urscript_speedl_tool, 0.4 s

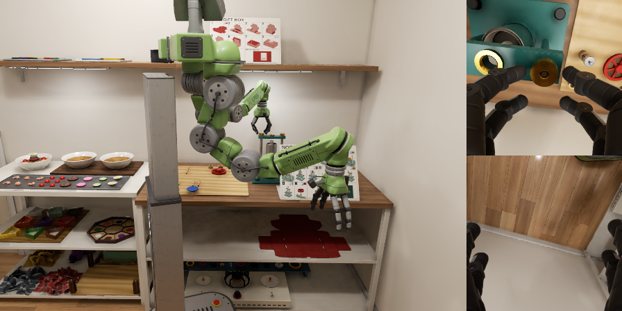R 325 507 959, 0 100 0, -32 0 95, 126, tips 18 -74 147, 18 74 147, -18 74 147, -18 -74 147. L 173 444 1886, 1 100 2, -100 1 -10, 36, tips 19 26 146, 18 -26 147, -18 -26 147, -18 26 146. Base. Camera 1522, 0 30 95, 100 -1 0

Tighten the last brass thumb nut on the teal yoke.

speedl(in_tool([0.000, 0.001, 0.000, 0.00, 0.00, 0.00]), a=5) # right
rq_move(0) # right
set_thumb([0.000, 0.000, 0.000]) # right
set_index([0.000, 0.000, 0.000]) # right
set_middle([0.000, 0.000, 0.000]) # right
set_ring([0.000, 0.000, 0.000]) # right
speedl(in_tool([0.015, 0.033, 0.000, 0.00, -0.01, -2.09]), a=5) # left
rq_move(182) # left
set_thumb([0.000, 0.000, 0.000]) # left
set_index([0.000, 0.000, 0.000]) # left
set_middle([0.000, 0.000, 0.000]) # left
set_ring([0.000, 0.000, 0.000]) # left
set_base([0.000, 0.000, 0.000])
